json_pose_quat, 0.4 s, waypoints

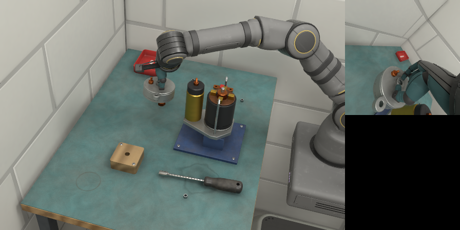R 580 60 181, 0 0 -100, 36 -93 0, 9, tips 16 23 92, 15 50 93, 5 38 53. Base. Camera 320 977 901, 18 -73 -66, -96 -27 4
{"arm": {"position": [0.580, 0.060, 0.181], "rotation": [0.002, 0.983, 0.186, -0.001], "gripper": 0.009, "thumb": [0.016, 0.023, 0.092], "index": [0.015, 0.050, 0.093], "middle": [0.005, 0.038, 0.053]}, "base": [0.000, 0.000, 0.000]}

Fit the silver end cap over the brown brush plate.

{"arm": {"position": [0.518, 0.052, 0.272], "rotation": [0.002, 0.991, 0.133, 0.000], "gripper": 0.000, "thumb": [0.014, 0.039, 0.082], "index": [0.020, 0.027, 0.075]}}
